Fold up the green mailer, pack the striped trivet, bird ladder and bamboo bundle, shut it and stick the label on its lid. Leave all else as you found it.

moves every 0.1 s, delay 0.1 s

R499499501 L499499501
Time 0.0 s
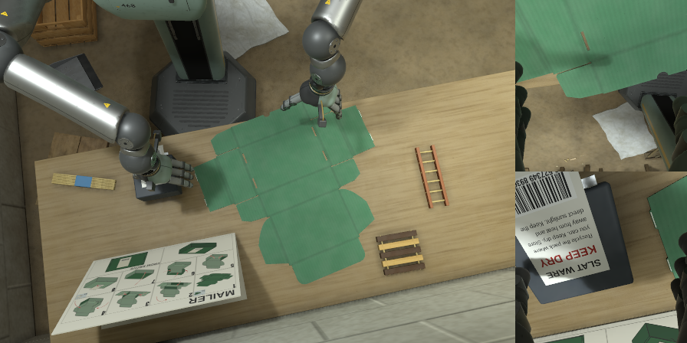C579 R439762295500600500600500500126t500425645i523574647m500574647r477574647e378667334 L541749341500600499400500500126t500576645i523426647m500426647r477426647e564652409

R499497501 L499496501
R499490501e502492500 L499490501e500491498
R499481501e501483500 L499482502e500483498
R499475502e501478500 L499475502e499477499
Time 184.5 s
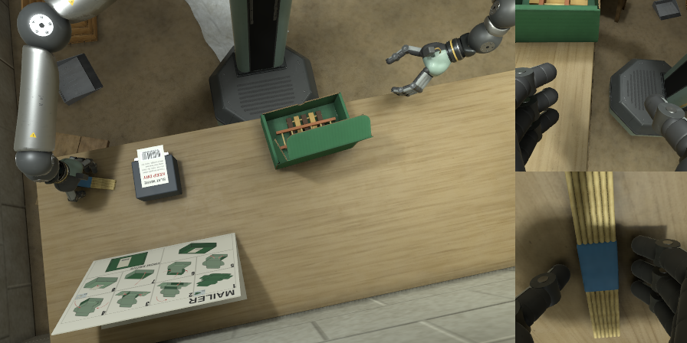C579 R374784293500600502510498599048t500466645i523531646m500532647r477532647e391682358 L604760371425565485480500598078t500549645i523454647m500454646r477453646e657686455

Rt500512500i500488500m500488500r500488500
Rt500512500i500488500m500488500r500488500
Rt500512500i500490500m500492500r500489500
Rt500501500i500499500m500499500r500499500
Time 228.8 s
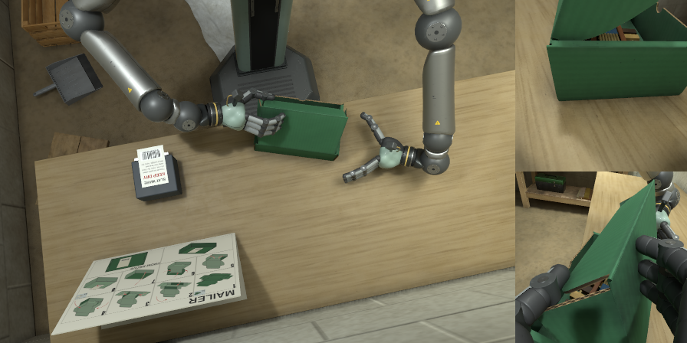C579 R514743338595526520526479406061t500462645i523538647m500540647r477543647e396710381 L574778322408531525526499597126t500602625i523399630m500398629r477399629e609702375

L495500517501494501500
L492500523501492502500
L489499524500492502500
L485499517500494501500
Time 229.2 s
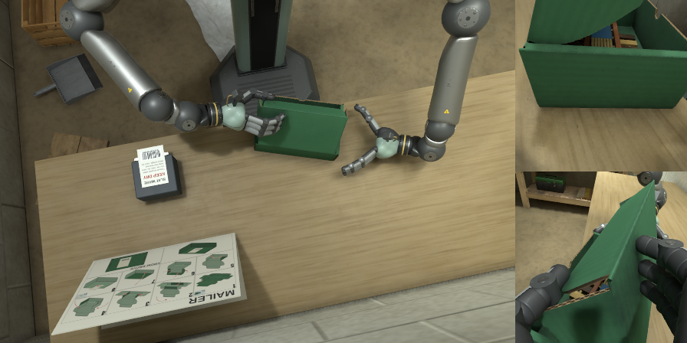C579 R514743338595526520526479406061t500462645i523538647m500540647r477543647e396710381 L570778330405528516516499599126t500602625i523399630m500398629r477399629e625696383

L482500509
L482500505
L485499503
L489499502
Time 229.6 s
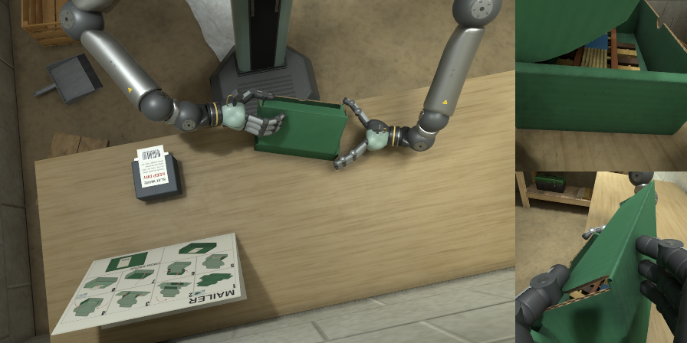C579 R514743338595526520526479406061t500462645i523538647m500540647r477543647e396710381 L563779333405528514514499599126t500602625i523399630m500398629r477399629e628696385

L493499502
L496499502
Li500498499
hold
Li500499499
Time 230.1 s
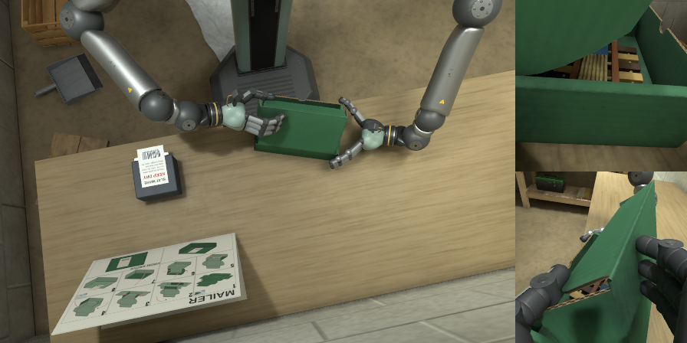C579 R514743338595526520526479406061t500462645i523538647m500540647r477543647e396710381 L561779333405528513514499599126t500602625i523397628m500398629r477399629e628697386

Lt500498502m500503502r500503502
Lt500496505i500501501m500506504r500506504
Lt500496504m500505503
Lt500495504m500505502r500506503
Lt500494505m500505502r500505502
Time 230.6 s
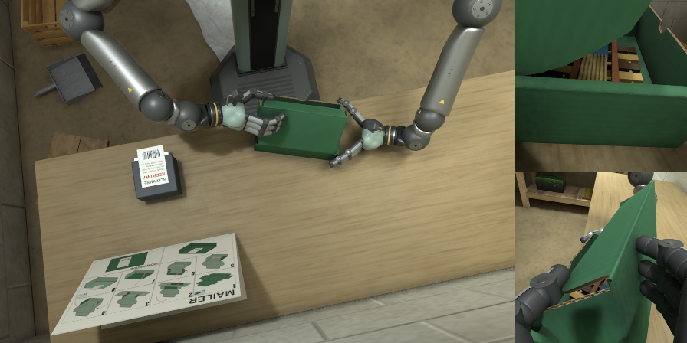C579 R514743338595526520526479406061t500462645i523538647m500540647r477543647e396710381 L561779333405528513514499599126t500598629i523397628m500404633r477405633e628697386

Lm500505503r500505503
Lt500496504m500499500r500505504
Lt500495504m500499500r500505504
Lt500499500r500505504
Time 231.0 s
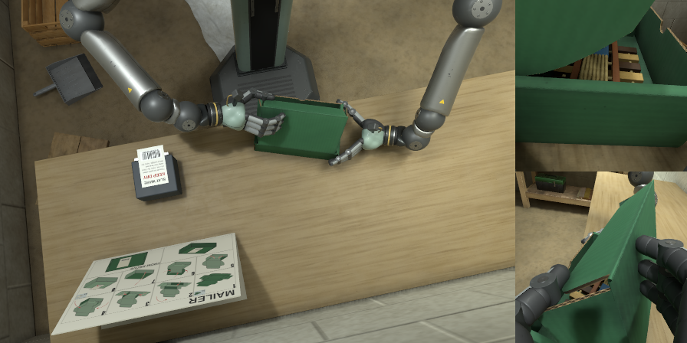C579 R514743338595526520526479406061t500462645i523538647m500540647r477543647e396710381 L561779333405528513514499599126t500594633i523397629m500406634r477410636e628697386

Lt500494503i500503502m500504502r500503501
Lt500488507i500506504m500507504r500507503
Lt500480511i500509507m500511506r500511505
Li500507505m500509505
Li500505504r500511506
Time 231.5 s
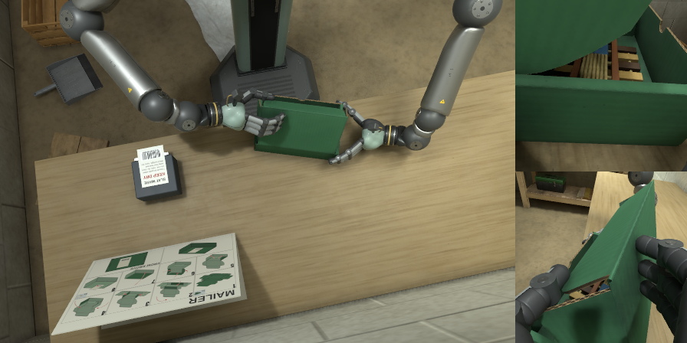C579 R514743338594526520526479406061t500462645i523538647m500540647r477543647e396710381 L561779333405528514514499599126t500590635i523402632m500410636r477411637e628696386

Lr500512506
hold
Li500504503
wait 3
R499498501504501497500 Lr500513506
R498494500507502494500
R498488500510502491500
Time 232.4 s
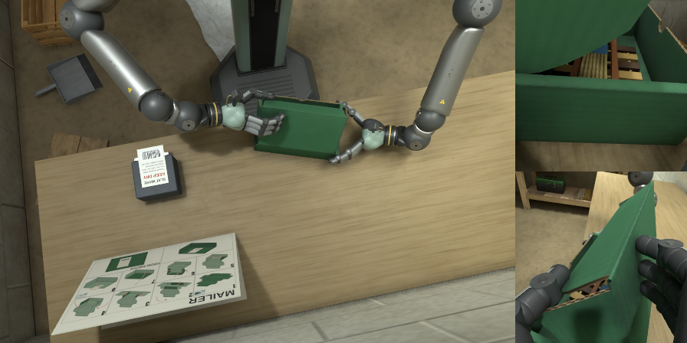C579 R514743338595523520524482405061t500462645i523537647m500540647r477543647e396711382 L561779333405528514514499599126t500590635i523402632m500410636r477412637e628696385

R498484500512502490500 Li500503502
R498484499515503491500
R498484496516503493500r500498500
R497485495517502496500t500501500
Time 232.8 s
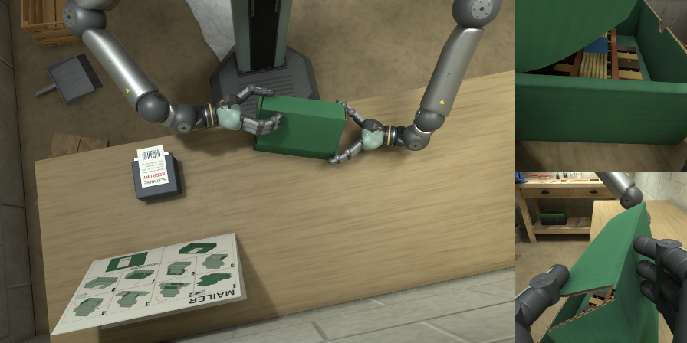C579 R512735337598505519519501402059t500462645i523536647m500539647r477543647e396714386 L561779333405528514514499599126t500590635i523402632m500410636r477412637e627696385

R497486493518501499500i500501500 Lt500484508i500502502m500508505r500514507
R494486489518500501500i500499500r500497500
R491486486517500501500
R484488488514500500500t500499500i500501500
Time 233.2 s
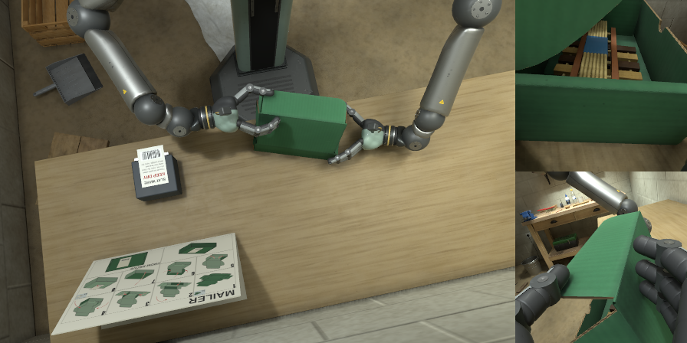C579 R510730332598501519518524405059t500462645i523536647m500539647r477542647e398715384 L561779333405528514514499599126t500590635i523401632m500410636r477412637e628696385

R477490491511500500500t500498500i500502500r500496500
R470494496507500500500
R472497499503500500500
R486499502501500500500
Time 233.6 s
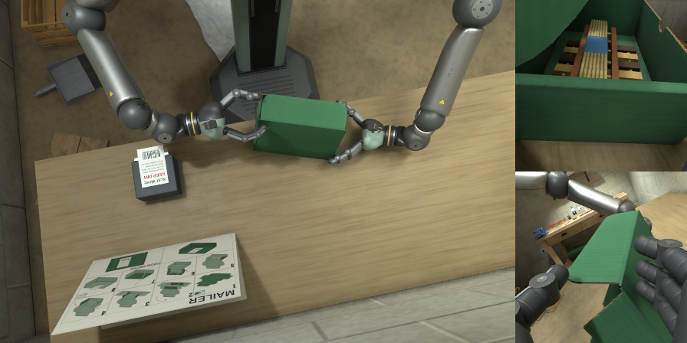C579 R500727329598498519518538409060t500461645i523537647m500539647r477539647e394711386 L561779333405528514514499599126t500590635i523401632m500410636r477412637e628696385

hold
hold
R501499501
R500499501 Lt500485508i500502501m500508504r500515507
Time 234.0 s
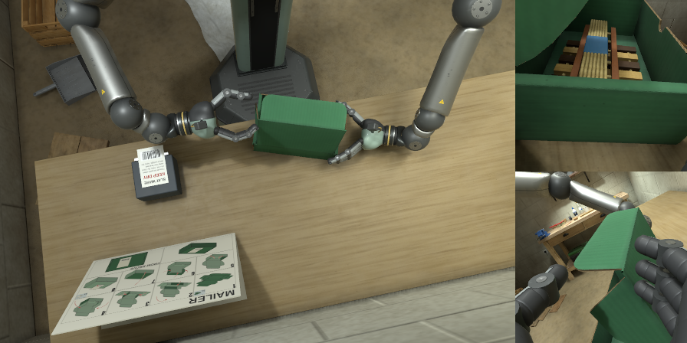C579 R498727329598498519518538409060t500461645i523537647m500539647r477538647e393711386 L561779333405528514514499599126t500590635i523401632m500410636r477412637e628697385

R499500501t500503500i500497500m500498500r500497500
R497501502498500500500t500506500i500495500m500494500r500494500
R495502501497499500500t500509500i500495500m500491500
R494504499495498500500t500505500i500495500m500495500r500494500 L501499501500499500500
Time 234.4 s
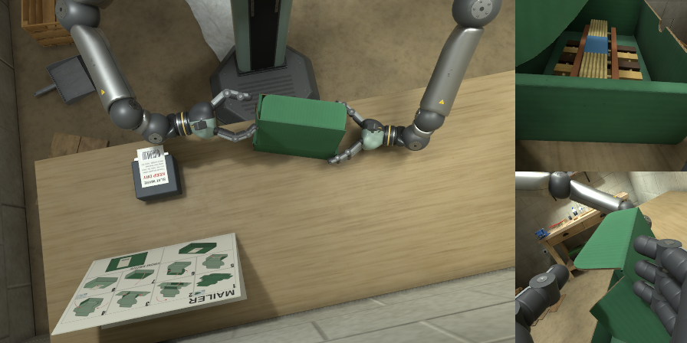C579 R497727329598499519518536409054t500464645i523534647m500535647r477535647e393710386 L561779333405528514514499599126t500590635i523402632m500410636r477412637e628696385

R494506496493497499500t500506500i500495500m500495500r500494500 L502499501500498500500
R495509493490495499500t500501500i500498500m500499500r500498500 L503499502500496500500
R497511490488494499500t500509498i500496499m500495499r500496499 L503499503500495500500i500500501r500516508
R499512487488492499500t500502500i500498500m500498500 L504499503500494500500
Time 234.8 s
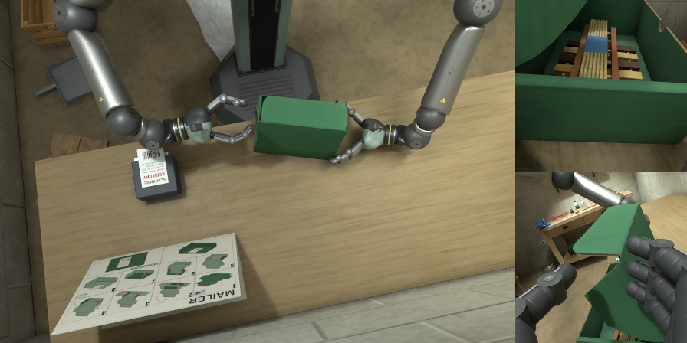C579 R494732325597500525525523406043t500470645i523530647m500530647r477529647e395706377 L562779333404528509509499600126t500590635i523402631m500410636r477412637e630697388

R502512484487491498500t500505499i500497499m500497499r500497499 L505499503500493500500
R504512481487491497500t500499500i500499500m500499500r500499500 L506499502500492500500
R506512482487490498500 L505500503500492500500
R506510484488491498500 L504499503500493500500
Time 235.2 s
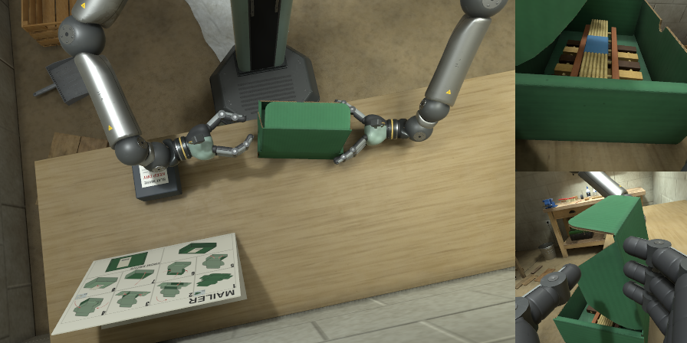C579 R495737319593501536536506407037t500472645i523528646m500528646r477527646e407698357 L563779334404528500500499600126t500590635i523400631m500411636r477412638e635698395

R507509484489492498500 L504499503500493500500
R508509485491493499500 L504499502500493500500
R509508486491493499500 L503499503500493500500
R510507489492493498500 L503499502500494500500
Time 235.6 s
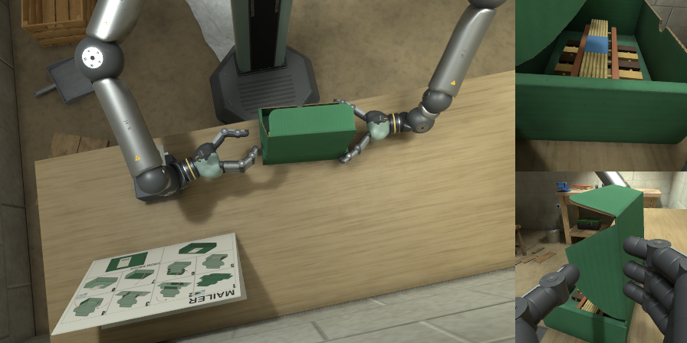C579 R498741311588504546547491412038t500471645i523528646m500527646r477527646e424687342 L565779334404528491490499599126t500590635i523400631m500411636r477412638e639699402

R510505492494494498500 L502499502500495500500
R508503495497496500500 L501499502500496500500
R504501497499498500500 L501499502500497500500
R501499499500499500500 L501499501500498500500
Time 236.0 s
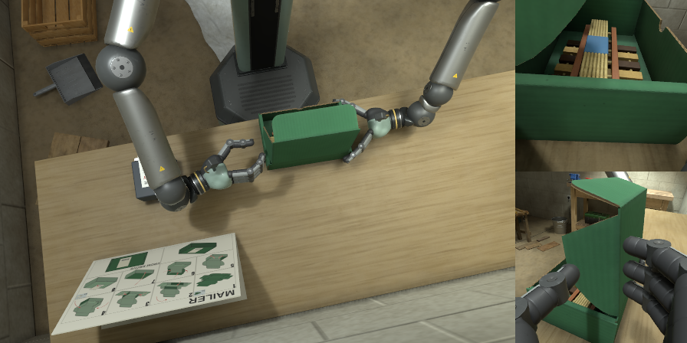C579 R502743307584506553553484417038t500471645i523528646m500527646r477527646e433685338 L566779334405528484483499599126t500590635i523400631m500411636r477412638e641699406

Lt500486507i500503502m500507504r500517508
R500499501 L499499501
hold
hold
R505499502
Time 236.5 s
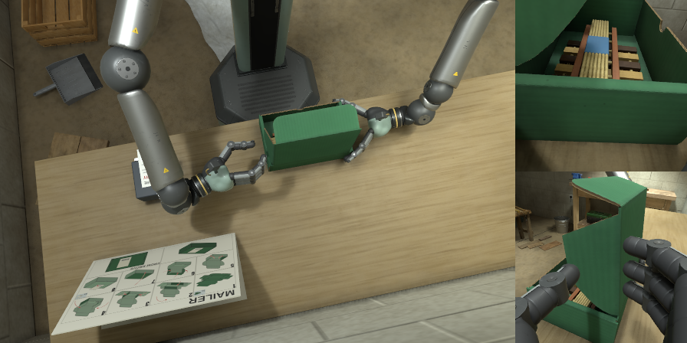C579 R502743307584506554554484417038t500471645i523528646m500527646r477527646e434685338 L566779334405528483482499598126t500590635i523402632m500411636r477413638e641699406

R511499503501501500500 Li500501501m500506504
R517499504502502500500
R521499505502502501500
R521500508
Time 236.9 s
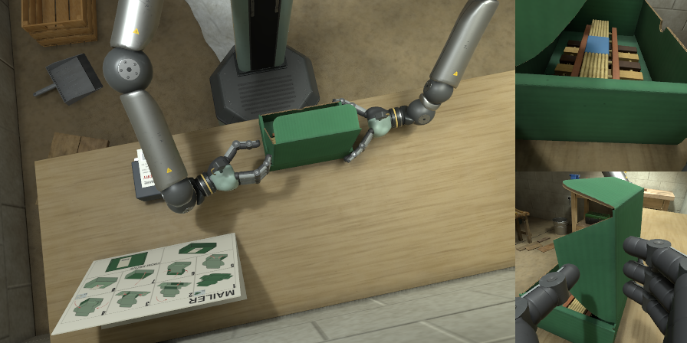C579 R509743308585505552552486416038t500471645i523528646m500527646r477527646e436688338 L566779334405528483482499598126t500590635i523401632m500410636r477413638e641699406

R518500510
R512501512496500499500
R507502514492500498500
R502504516488500498500
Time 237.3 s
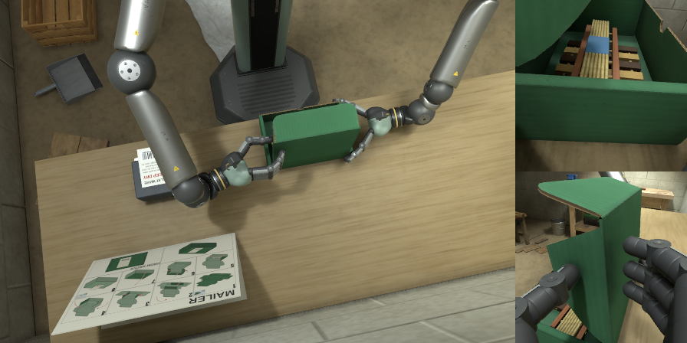C579 R515744311585507552552483416038t500471645i523528646m500527646r477527646e433691340 L566779334405528483482499598126t500590635i523401632m500410636r477413638e641699406

R499504517485500497500
R497505517484500497500t500499501 Li500501500r500517508
R497507516483500497500
R497508515483500497500i500499500
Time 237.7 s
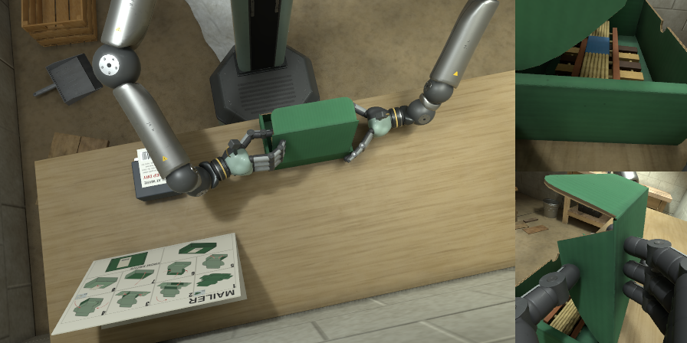C579 R515747318586515549551459424039t500471645i523528646m500528646r477527646e422695346 L566779335405528483482499598126t500590635i523402632m500410636r477413638e641699406

R497508514484500497500
R498507512486500498500 Li500506505
R498506510489500499500i500498500
R499504506494500499500
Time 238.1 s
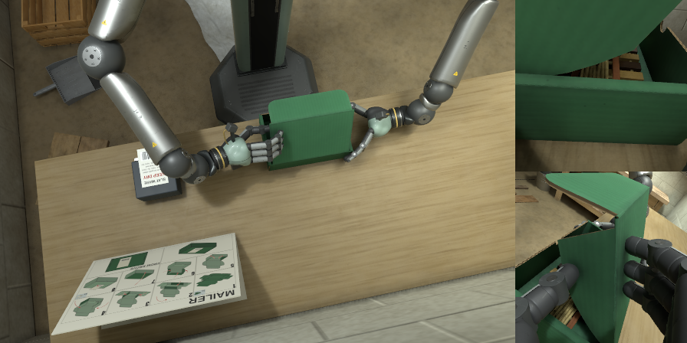C579 R514750323587522545549444433040t500470645i523529647m500528646r477527646e414697352 L566779335405528483482499598126t500591634i523403633m500410636r477413638e641699406

hold
Ri500497500
hold
R500500502499500500500t500501499i500496500m500499500 Li500504502m500505502r500516507
R499502504496500500500
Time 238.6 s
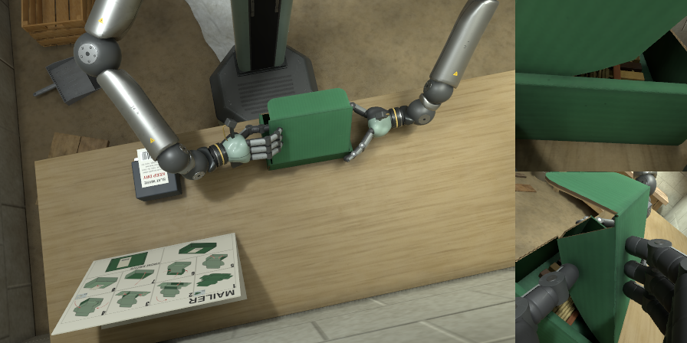C579 R514751323587522544548441435040t500470645i523529647m500528646r477527646e413697352 L566779334405528483482499598126t500591634i523404633m500411637r477413638e641699406

R498505508492500499500
R496509511488501498500
R495512513484501497500i500496499
R494513512483500497500m500498500
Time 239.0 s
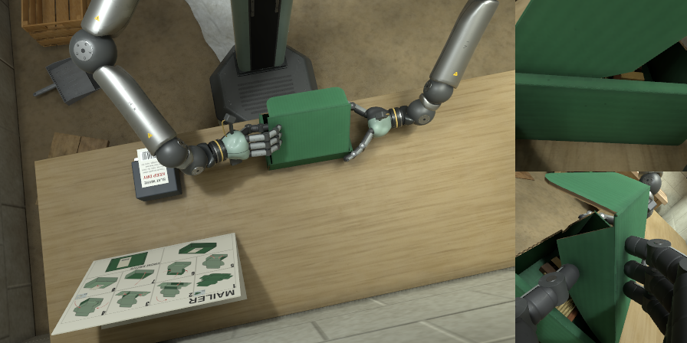C579 R512755327588527539546429446039t500471645i523529647m500528647r477527647e408698357 L566779335405528483482499598126t500591634i523405634m500412637r477413638e641699406

R493512509485500498500 Lt500484508i500502502m500504502
R490506504i500495499
R486500499499500500500t500501500
R484493494506500501500
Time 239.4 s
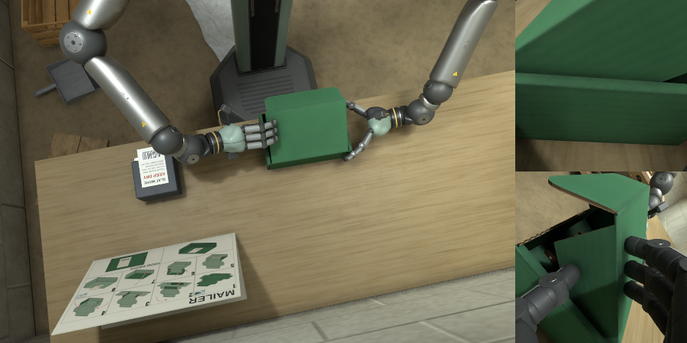C579 R509758329589530535544422456039t500471645i523527647m500528647r477528647e403698360 L566779335405528483483499598126t500591634i523404633m500412636r477413638e641699406

R483488491511500501500t500500501i500496499
R481485489513501502500m500499500 Lt500484509i500504503m500503502
R480483489515502502500m500501500
R484482493516505502500i500502500m500501500
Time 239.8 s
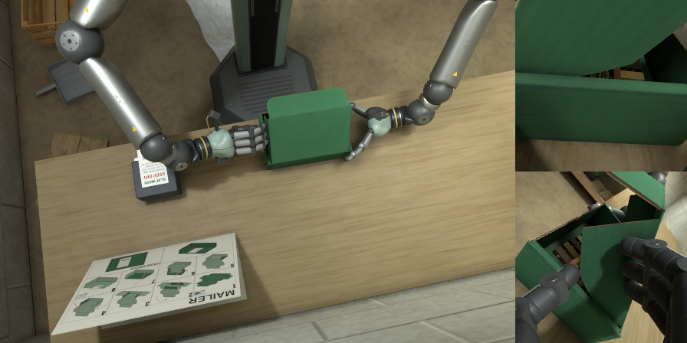C579 R501753324588526539546431443038t500471645i523524646m500526647r477527647e404694358 L566779334405528483483499598126t500591634i523404633m500411636r477413638e641699406

R490484500516508503500i500503501
R494485504516509503500
R495485505516509502500i500502500
R495485505517509502500t500500499
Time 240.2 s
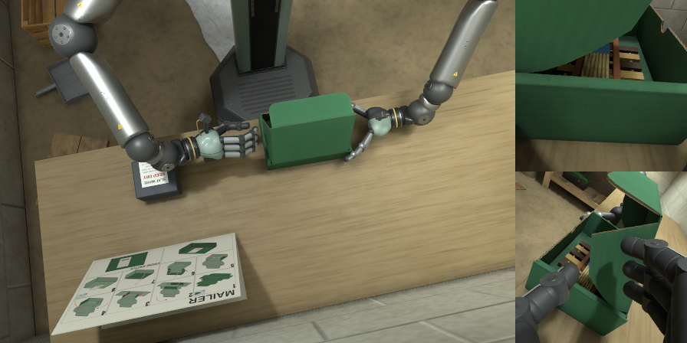C579 R497746323591521535541450424039t500471645i523526647m500527647r477527647e398696364 L566779335405528483482499598126t500591634i523404634m500411636r477413638e641699406

R495485504517509503500i500501500
R496485504516509503500
R495485504516510502500
R495485505517510502500
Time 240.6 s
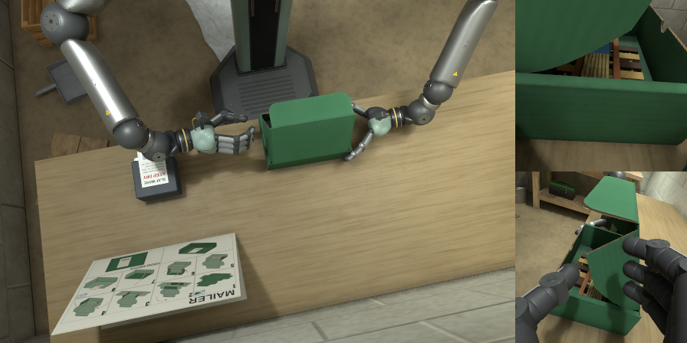C579 R495740324595518527531473409038t500471645i523527647m500527647r477527647e392697373 L566779334405528483482499598126t500591634i523404634m500411636r477413638e641699406

R495486505516509503500
R496488504514508502500
R497490503511506501500
R498493503506504501500
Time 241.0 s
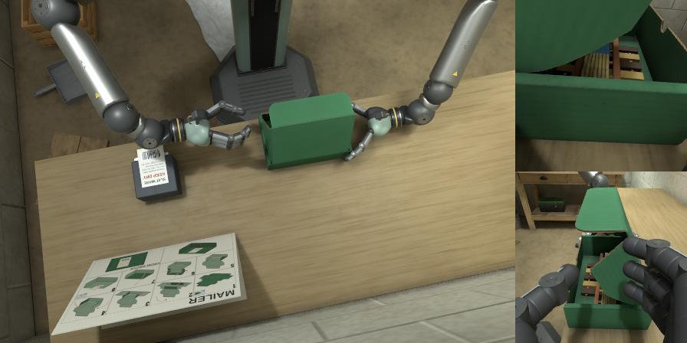C579 R493734326597517518519497402039t500471645i523527647m500527647r477527647e387696380 L566779335405528483482499598126t500591634i523404634m500411636r477413638e641699406

hold
hold
hold
R503504497497496498500 Li500505504m500503502r500515507
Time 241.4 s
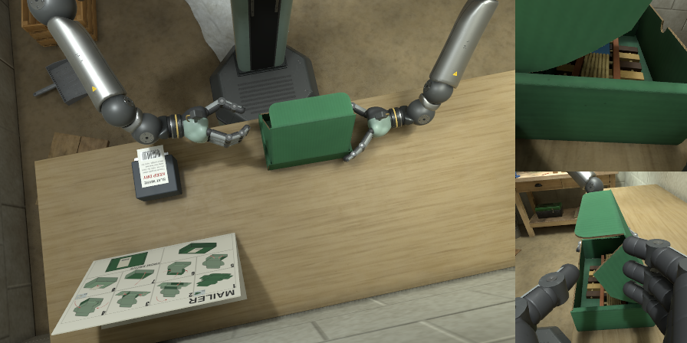C579 R493733326597517517517499401039t500471645i523527647m500527647r477527647e386695381 L566779334405528483482499598126t500591634i523404634m500411636r477413638e641699406

R505508493494492497500
R509511488490489496500
R511513485488486495500
R511514485487485495500
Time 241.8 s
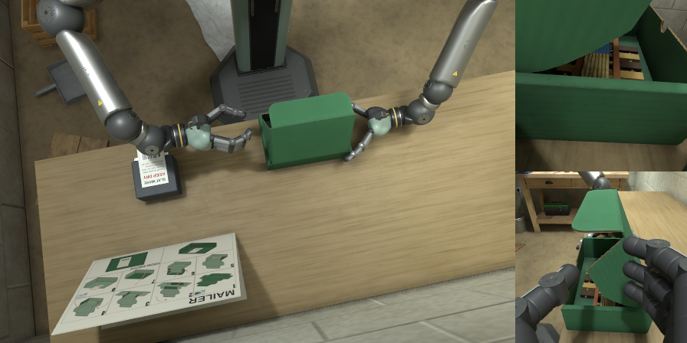C579 R495738322595514527529487405039t500471645i523527647m500527647r477527647e397698367 L566779334405528483482499598126t500591634i523404634m500411636r477413638e641700406

R512514485487485495500
R515514487487486495500
R519511489488487496500
R522507496493492498500
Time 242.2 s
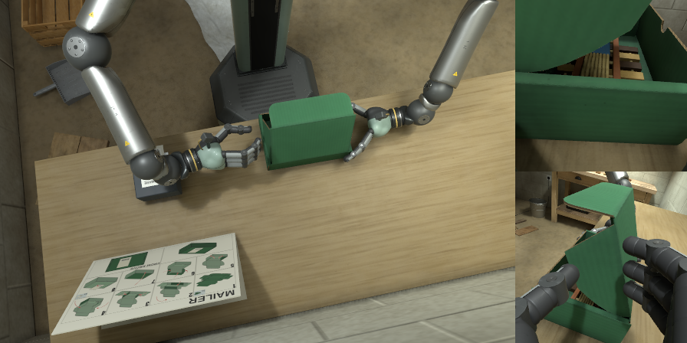C579 R501744316589513544546467418039t500471645i523527647m500527647r477527647e417691347 L566779334405528483482499598126t500591634i523404634m500411636r477413638e641699406

R524503503
R521502510499499500500
R517502511498500500500
R512504513494500500500
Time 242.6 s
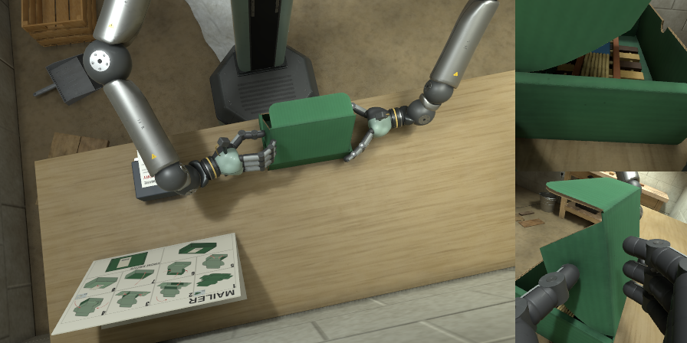C579 R511746317586514549550462422038t500471644i523527647m500527647r477527647e421694346 L566779334405528483482499598126t500591635i523404634m500411636r477413638e641699406

R507507515489500499500
R502509516484500497500t500500501e481505514
R499510516482500496500
R497509513484501497500
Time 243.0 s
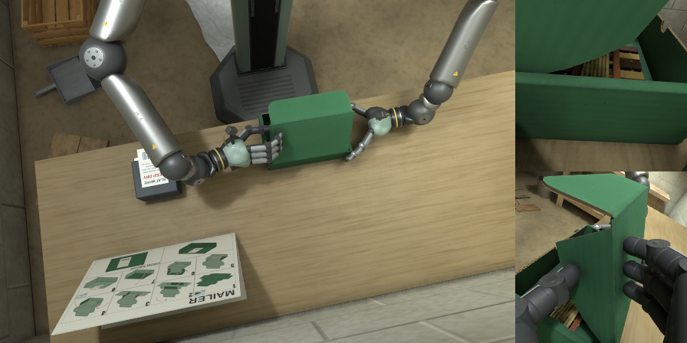C579 R513750323587520546549447430038t500471645i523528647m500527647r477527647e413697352 L566779334405528483482499598126t500591635i523404634m500411636r477413638e641699406

R498507510488501498500
R498504506493500499500t500499500
R499501503 Li500507504m500503501
hold
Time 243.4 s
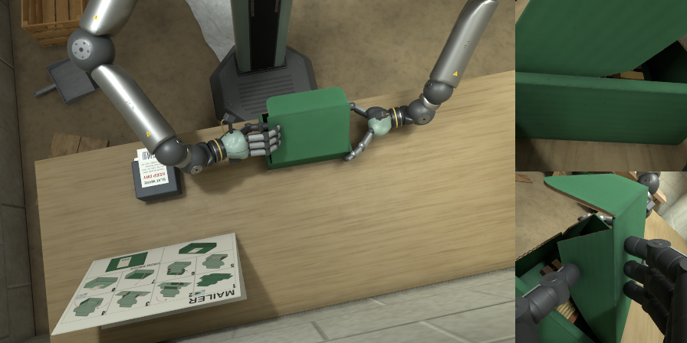C579 R512752326588524542547436439039t500471645i523528647m500528647r477527647e409698355 L566779335405528483482499598126t500591635i523404634m500411636r477413638e641699406

hold
R498500502500497503500t500498500i500500499m500501500r500502500 Li500504504
R497499502499493507500t500494500i500504499m500505500r500505500
R496498502500491508500t500489500i500508499m500509499r500509500
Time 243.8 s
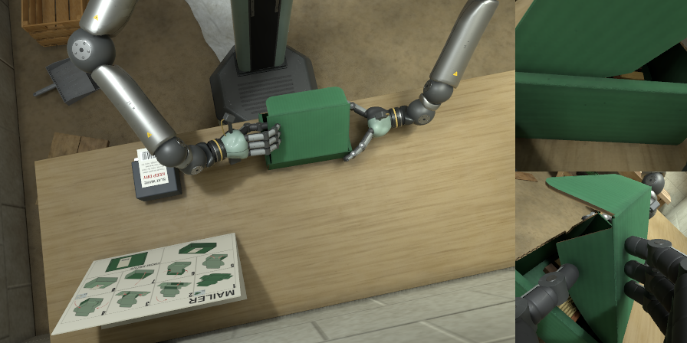C579 R512753326584529546553438442043t500469645i523530646m500530647r477529647e411695352 L566779335405528483483499598126t500591635i523404634m500411636r477413638e641699406

R495498502503492508500t500489500i500511500m500511500r500509500 Li500507505m500502502
R496496503506495507500t500493500i500510500m500506500
R497493503509497506500t500498500i500505500
R497491504513498507500i500500501r500501500
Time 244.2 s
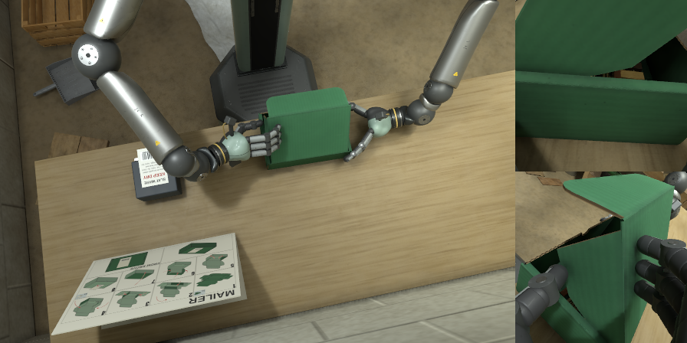C579 R510751327577533555563449442061t500460645i523541646m500539647r477539647e417690347 L566779334405528483482499598126t500591635i523404634m500411636r477413638e641699406

R498490505517498508500i500498500
R500488506518499507500e519489486
R501487506519500507500i500498500r500498500e516488489
R501487505518502507500e510492492
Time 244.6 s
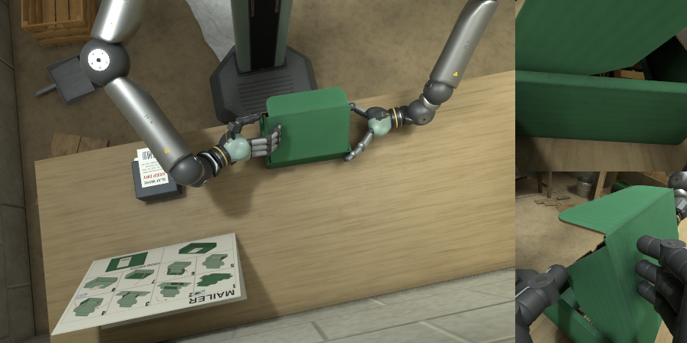C579 R509747328573526564569474432061t500460645i523539646m500539647r477540647e423686342 L566779334405528483483499598126t500591635i523404634m500411637r477413638e641699406

R501488505518503508500r500497500e507496495
R500488505518503508500r500497500e504497498
R501488505518504507500r500496500e500502501
R503489507516508507500e486516514
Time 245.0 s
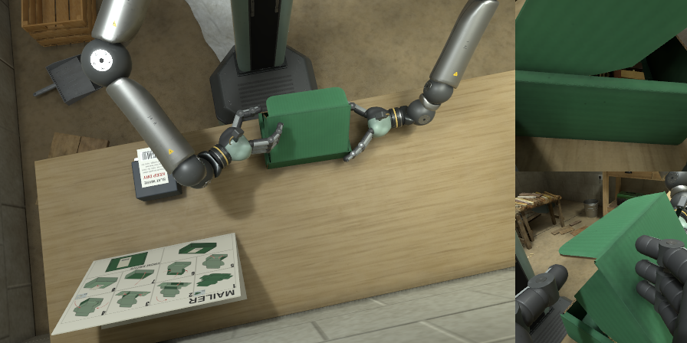C579 R510741330574516565565505424060t500460645i523538647m500539647r477540647e423686342 L566779334405528484483499598126t500591635i523405634m500411637r477413638e641699406

R503491509512512506500r500496500e472527526
R502495510505515504500r500496500e462531538
R503499510498518502500e459532546
R504501509494520501500r500496500
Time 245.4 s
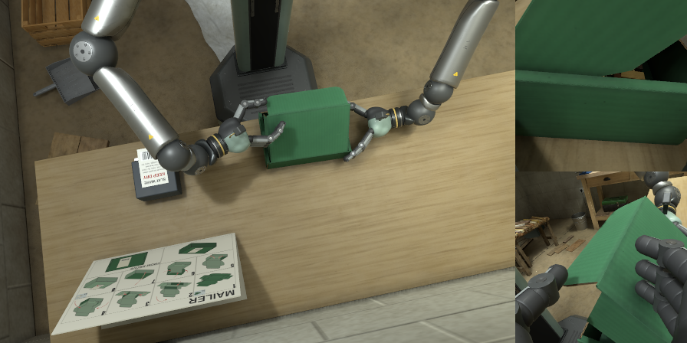C579 R512739333585517550549512414060t500460645i523538647m500539647r477539647e408698357 L566779334405528483483499598126t500591635i523405634m500411637r477413638e641699406

R504502508492520501500
R503503509489518500500r500496499
R503505510487515499500
R502507510484510499500 Lt500483509i500505503m500502501r500514506
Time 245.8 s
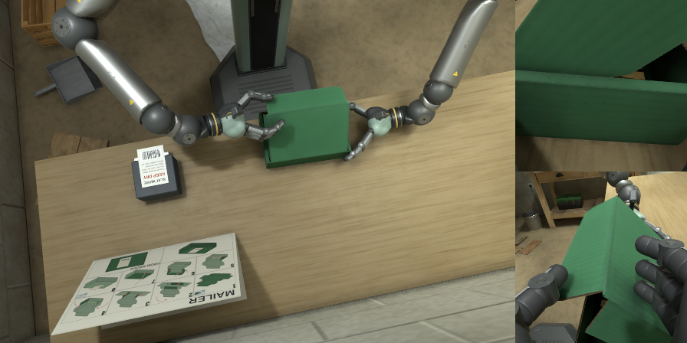C579 R514741336594522524525499403060t500460645i523538647m500539647r477537646e394703374 L566778335405528484483499598126t500591635i523405634m500411637r477413638e641699406

R501509510482504499500
R501510508484500500500
R501509507488499500500r500498500
R500504504494499500500
